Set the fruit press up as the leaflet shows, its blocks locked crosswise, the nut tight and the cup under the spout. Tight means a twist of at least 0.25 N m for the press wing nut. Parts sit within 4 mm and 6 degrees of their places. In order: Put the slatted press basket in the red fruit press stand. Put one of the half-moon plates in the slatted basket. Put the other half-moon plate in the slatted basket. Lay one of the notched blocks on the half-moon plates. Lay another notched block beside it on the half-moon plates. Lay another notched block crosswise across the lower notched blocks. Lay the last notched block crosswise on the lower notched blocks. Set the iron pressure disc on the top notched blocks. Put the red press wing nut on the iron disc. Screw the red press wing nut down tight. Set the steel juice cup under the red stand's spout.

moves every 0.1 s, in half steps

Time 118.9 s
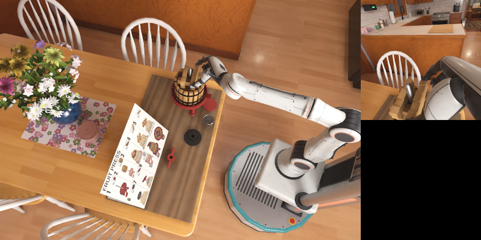C565 R514761433438577518527499596072t522502677i521628678m509564589r485561579l469559572e639706340

R507502501503500514500
R511504499504500520500
R510504497505502522500
R508504498505502518500
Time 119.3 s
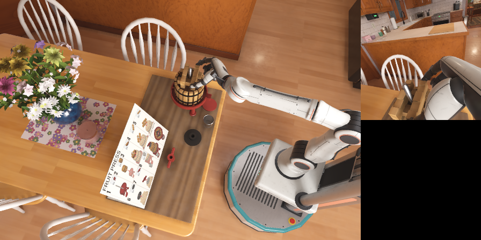C565 R514761433430569520527499596072t522502677i521628678m509564589r485561579l469559572e644706338

R506502499502500508500
hold
hold
R500498500
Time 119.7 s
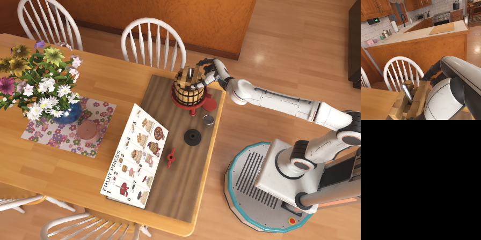C565 R515762433427565521527499596072t522502677i521628678m509564589r485561579l469559572e645706337

hold
R501498497
R502498495t499517501
R502498495
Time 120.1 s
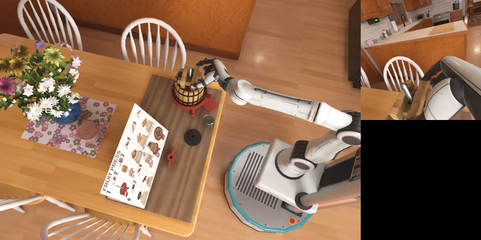C565 R515762432427565521527499596072t522502677i521628678m509564589r485561579l469559572e645706337

R503500496
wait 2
R502498499
hold
Rt500508501i500492501
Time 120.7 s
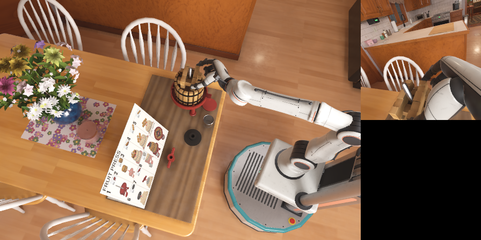C565 R515762432427565521527499596072t521503677i521628678m509564589r485561579l469559572e645707337

Rt501500500i500499500
Rt500499500i500501500
Rt500498500i500501500
Rt500498500i500501500
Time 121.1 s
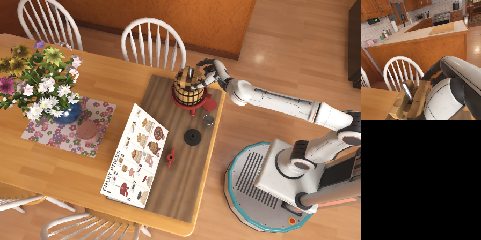C565 R515762432427565521527499596076t521500677i521631678m509564589r485561579l469559572e645707337

Rt500498500i500502500
Rt500492500i500510500m500499506r500498505l501498505
Rt500494500m500499508l500498504
Ri501505500m500500508r501496506l501497508
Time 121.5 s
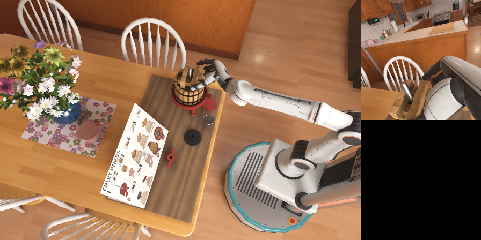C565 R515762432427565521527499596086t521493677i521640678m509563594r485559583l469557575e645707337

Rm500500508r500499507l501499504
R503494498m500499507r500499506
R508484498m500499506r500500506l501500502
R510476497r500500503l500500502
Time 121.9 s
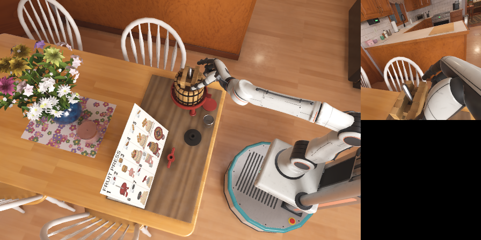C565 R516760432427565521527499596086t521493677i522640678m509562604r486557592l470556581e646707336

R511474499r500500503l500500502
R508480498l500500503
hold
hold
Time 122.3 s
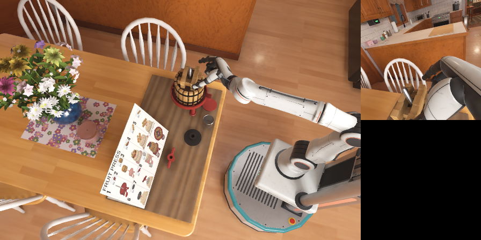C565 R517756431427565521527499596086t521493677i522640678m509562605r486557594l469556584e648707335

hold
R508486493t500505500i500494500
R515476482t500511500i500488500
R522478458498500497500t500511500i500488500
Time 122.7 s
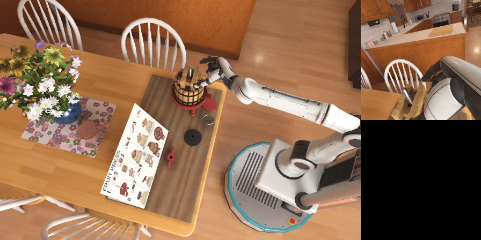C565 R519753429427565521527499596073t522502677i522630678m509562605r486557594l469556584e650707334

R524494432499500494500t500510500i500488500
R520514416499500494500t500510500i500488500
R512538411498498492500t500510500i500488500
R504556413498498492500t500510500i500488500
